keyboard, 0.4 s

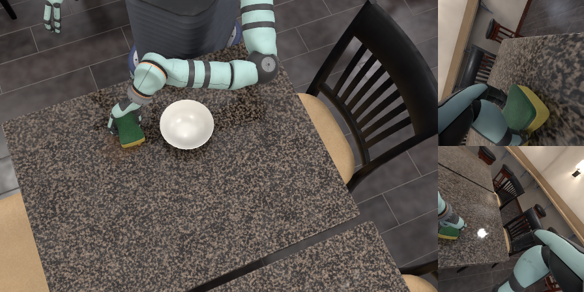R -299 934 679, 0 100 0, -37 0 -93, 81, tips 13 -10 103, 18 89 104, 3 90 105. L -175 1188 502, 11 94 -33, 94 0 33, 40, tips 13 -13 104, 18 -65 105, 3 -66 105. Camera 1966, 6 93 36, 100 -6 0

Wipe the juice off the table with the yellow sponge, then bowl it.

L> d19 s49 x15
